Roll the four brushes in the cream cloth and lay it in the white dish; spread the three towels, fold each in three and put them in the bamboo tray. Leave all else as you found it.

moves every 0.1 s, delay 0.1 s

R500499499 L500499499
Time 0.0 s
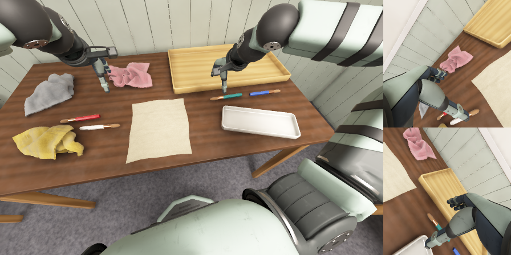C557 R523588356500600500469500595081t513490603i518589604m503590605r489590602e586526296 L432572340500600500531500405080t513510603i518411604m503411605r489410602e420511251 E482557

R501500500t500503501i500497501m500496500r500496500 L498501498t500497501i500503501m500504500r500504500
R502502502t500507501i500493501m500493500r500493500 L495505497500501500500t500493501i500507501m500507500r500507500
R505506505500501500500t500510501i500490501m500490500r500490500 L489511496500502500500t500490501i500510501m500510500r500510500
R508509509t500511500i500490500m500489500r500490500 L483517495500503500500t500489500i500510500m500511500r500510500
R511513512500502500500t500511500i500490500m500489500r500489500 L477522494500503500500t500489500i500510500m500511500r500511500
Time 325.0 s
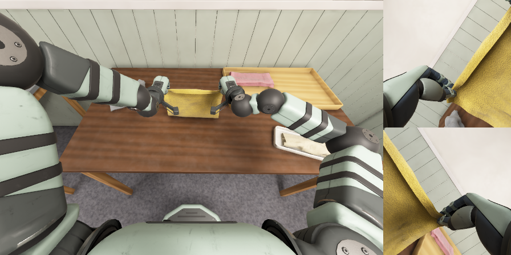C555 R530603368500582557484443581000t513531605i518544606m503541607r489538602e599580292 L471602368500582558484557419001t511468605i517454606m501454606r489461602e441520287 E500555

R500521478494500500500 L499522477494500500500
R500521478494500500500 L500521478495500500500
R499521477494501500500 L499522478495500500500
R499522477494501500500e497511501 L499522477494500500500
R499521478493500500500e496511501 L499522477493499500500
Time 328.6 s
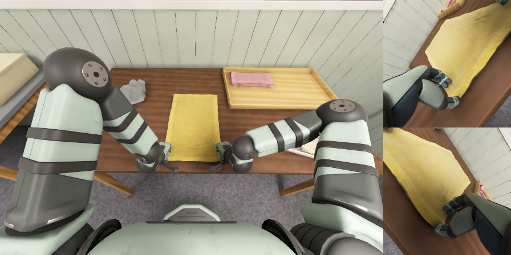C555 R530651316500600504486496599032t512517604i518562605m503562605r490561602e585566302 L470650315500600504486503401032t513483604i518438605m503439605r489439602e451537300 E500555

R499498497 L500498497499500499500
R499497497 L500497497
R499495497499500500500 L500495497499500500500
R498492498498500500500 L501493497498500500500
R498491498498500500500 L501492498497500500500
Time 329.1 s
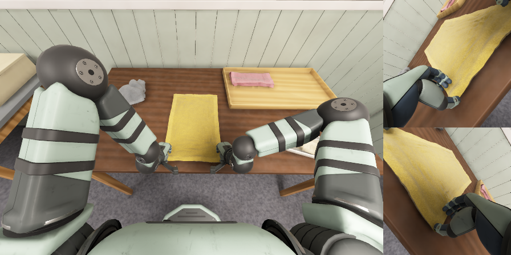C555 R530650314500600501486499599031t512518604i517561605m503562605r490561602e585564302 L470648314500600501486501401031t513483604i518439605m503439605r489438602e449535299 E500555

R497491498498500500500 L502491499
R497492499 L502492500499500500500
R497493500e497491500 L502494500
Re497493500
hold
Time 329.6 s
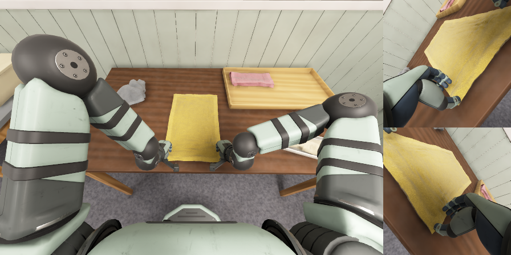C555 R529646315500600498486502599031t512518604i517561605m503562605r490561602e584560302 L471645314500600498486498401031t513483604i518439605m503439605r489438602e448531297 E500555

L500499499
hold
hold
R498500498 L500501498
R497501496500501500500e489494504 L500502497
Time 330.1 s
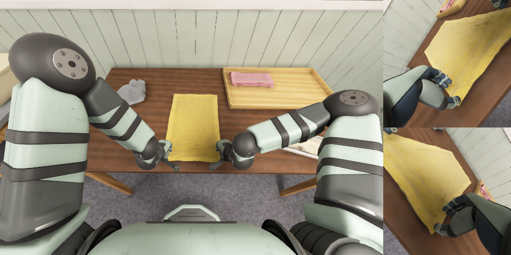C555 R529646315500600498486501599031t512518604i517561605m503562605r490561602e583559302 L471644314500600499486499401031t513483604i518439605m503439605r489438602e448531297 E500555

R496502493500502500500e479491507 L501503496
R494503492501503500500e471492509 L501505495501500500500
R494506492501504499500e469495510 L501508495
R496508494501504499500e469499509 L501509496501500500500
R497509497501503500500e478501506 L501508498
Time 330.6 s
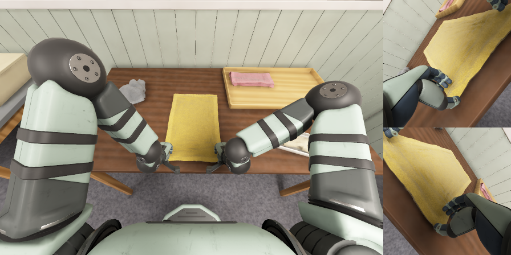C555 R527647312500600499490501600031t512518604i517561605m503562605r490561602e572556305 L472647313500600499486499401031t513483604i518439605m503439605r489438602e452534298 E500555

R498509498e488503503 L500508498
R499507499e495505502 L500506499
R500504498e500504501 L501503499
R500502498 L501501499
hold
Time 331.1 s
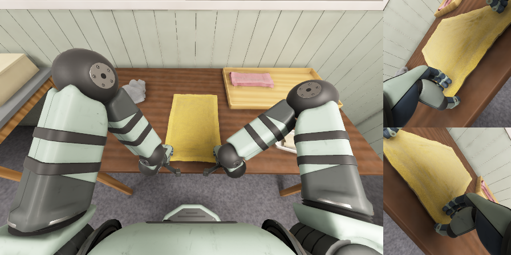C555 R527652311500600500493500600031t512518604i517561605m503562605r490561602e565557307 L472651312500600500486500401031t513483604i518439605m503439605r489438602e454538300 E500555

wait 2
R499500499 L500500499
R499501499 L500501499
R500502499 L500502499
R500502499 L500502499
R500502499
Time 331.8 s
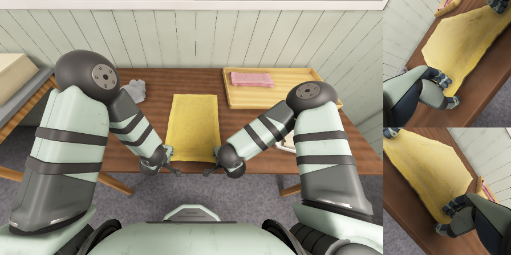C555 R527653312500600500493500600031t512518604i517561605m503561605r490561602e565558307 L472652312500600500486500401031t513483604i518439605m503439605r489438602e454539301 E500555

R500502498 L500502499
R500502498
Lm500500501
Li500500501
hold
Rm500500501
Ri500501501 Li500499500
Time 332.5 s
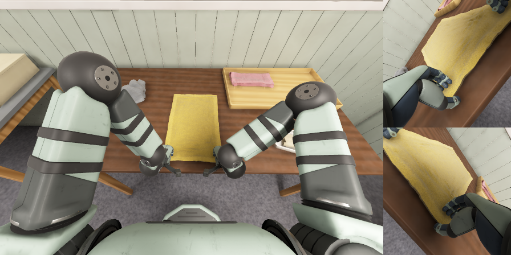C555 R527653312500600501493499600030t512518604i518561605m503561605r490561602e565558308 L472652313500600500486500401030t513483604i518440606m503440605r489438602e454539301 E500555

Rt500502500i500499500m500499500r500498500 Lt500498500i500502500m500502500r500502500
R500502500t500505500i500496500m500495500r500495500 L500501500t500495500i500506500m500505500r500505500
R499502501i500495500 L500501501t500495500
R499501501t500504500m500496500r500495500 L500501501t500495500i500506500m500505500r500505500
R500501500t500504500i500496500m500496500r500495500 L500501501t500496500i500506500m500505500r500505500
R500502500t500504500i500495500m500496500r500495500 L500501501t500496500i500506500m500505500r500505500
R499502501t500504500i500495500m500496500r500495500 L500501501t500496500i500507499m500505500r500505500
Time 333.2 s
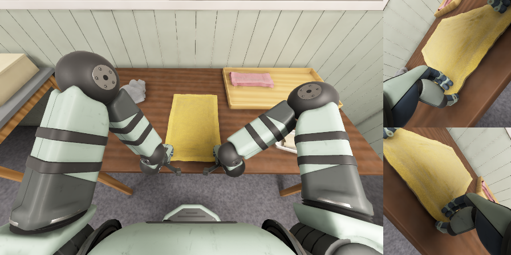C555 R526653313500600501493499600019t513523604i518555605m503555605r490555602e566558307 L473652314500600500486500401018t513477604i518446606m503446605r489445602e454539301 E500555

R499501501t500504500i500495500m500496501r500495500 L500501501t500496500i500507499m500505500r500505500
R500502500t500504500i500495500m500496501r500495500 L500501501t500495500i500506500m500505500r500505500
R500502499t500505500i500495500m500496501r500495500 Lt500495500i500505500m500504500r500505500
Rt500505500i500495500m500495500r500495500 L500502499t499494499i500506499m500505500r500505500
Rt500506500i500494500m500495500r500495500 Lt499493499i500507498m500505500r500505500
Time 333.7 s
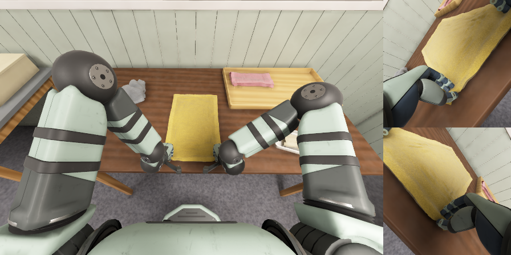C555 R526653314500600501493499600008t513528605i518549606m503549605r490547602e568558307 L473652315500600500486500401006t513473605i518454606m503453605r489453602e453539301 E500555

Rt500507500m500495500r500495500 Lt499497499m500505500r500506500
Rt500507499i500499499m500494500r500495500 Lm500500499r500506500
R500502497t500503499m500493500r500496500 L499502498t500497499i499505499m500500499
Rt501519494i499488496m501495497 L499501498
Rt503531486i498480492m501492494 Lt501491498i499502499m500501500
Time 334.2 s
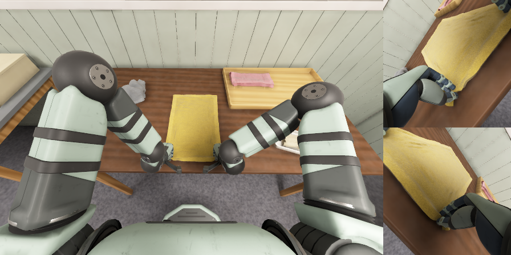C555 R526653315500600501493499600004t513530606i518548606m503544607r490540603e568558307 L473652315500600500486500401004t512474605i518458605m503455605r489460603e453539301 E500555

Rt505539478i498475489m501489493 L500502498t502477492i499509496m500505498
R499502498 Lt504466484i498516492m501509496
Lt505464481i498520490m501510495
R500502498t505538478i497476488 Lt505464480
Lm501509495
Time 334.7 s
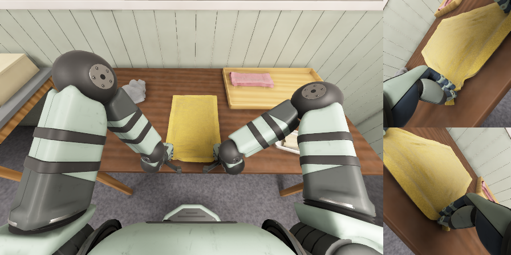C555 R526653315500600500493500600000t512532606i518546606m501544606r490538602e568558307 L473652315500600500486500401001t513471605i518458606m504457605r489461603e453539301 E500555

Lt505464480i498521489m501510495
hold
hold
hold
R501500498 L499500499
R500498498499501499500 L498498500
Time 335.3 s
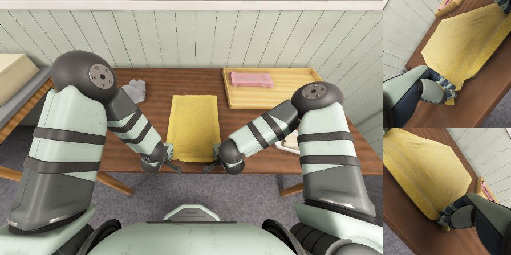C555 R526653315500600500493500600000t513532606i518546606m501544606r490538602e568558307 L473652315500600500486500401000t513470605i518458605m506457605r489461603e453539301 E500555

R500494500498501499500 L498495501499498501500
R499490501498501500500 L497491503
R500486503498501500500 L499486505498499500500
R500484505497501500500 L499484506497499500500
R500484507497500500500 L499484507497499500500
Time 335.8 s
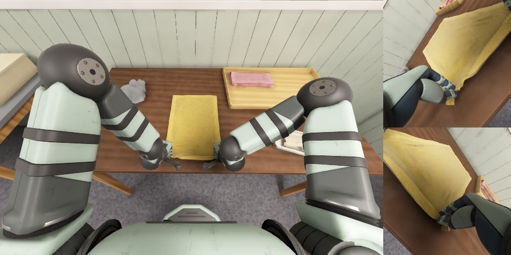C555 R526649315500600497495503600000t513532606i518546606m501544606r490539602e569554305 L472648316500600498488498401000t513470605i518458606m506457605r489462603e450535299 E500555

R500485508498500500500 L500485508498500500500
R501486508498500500500 L501486509498500500500
R501487509497500500500 L500487510497500500500
R500487510496500500500 L500487510497500500500
R500487512497500500500 L500487511497500500500
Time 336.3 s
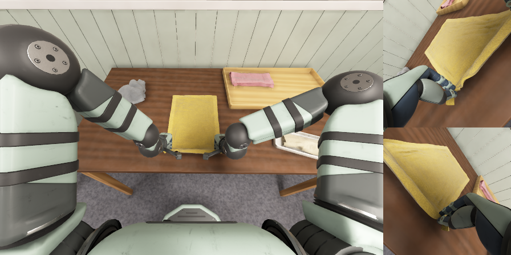C555 R526642319500600492495508600000t513532606i518546606m501544606r490539602e576548302 L472641321500600493489493401000t513470605i518458606m506457605r489462603e444527294 E500555

R501488512497500500500 L500488512497500501500
R501489512497500500500 L500489513497500501500
R501490513497500500500e507502497 L500490514497500500500
R501492514497500500500e506502498 L500491514497500500500
R500494514496500500500e504501499 L500493514496501500500
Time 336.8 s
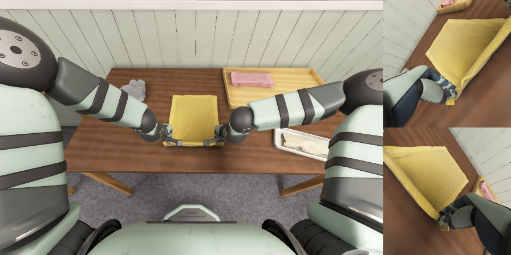C555 R526636326500599486495513599000t513532606i518545606m501544606r490539602e580545299 L473635328499599487489487401000t513470605i518458605m506457605r489462603e440524291 E500555

R500494515496500500500 L500494515496500500500
R501495515496500500500 L500495515497500500500
R501495515497500500500 L500496516497500501500
R501496515497500500500 L500496516496500501500
R500497516497500500500 L500497516496500500500
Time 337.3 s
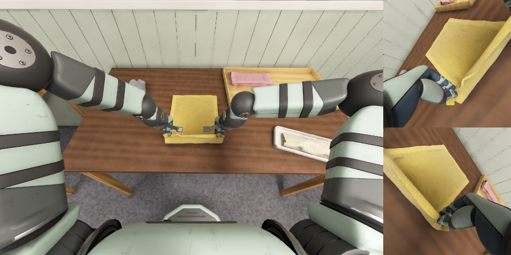C555 R527633334500598480495520598000t513532606i518545606m501544606r490539602e581545298 L473632336499598480488481403000t513470605i518458605m506458605r489462603e439524291 E500555

R501498516496500500500 L500498516497500500500
R501498516496500500500 L499498516497500500500
R501499516497500500500 L500499516497500500500
R501501515497500500500 L500501515496500500500
R501502515497500500500 L500502515496500500500
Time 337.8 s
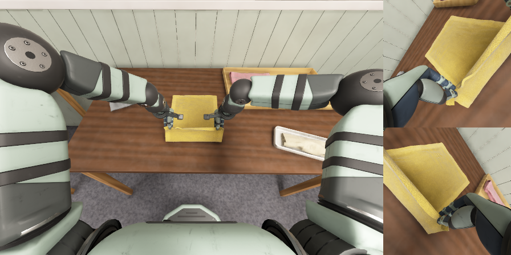C555 R527632343500596473495527596000t513532606i518545606m501544606r490539602e578546300 L473631344499597474489474404000t513470605i518458605m506458605r489462603e440527294 E500555

R500503515497500500500 L500503516497500500500
R500505516496500500500 L500505516497500501500
R501506515496500500500i497476488 L500506515497500501500
R501506514497500500500 L500506515497500500500
R501506514497500500500 L500506514497500500500
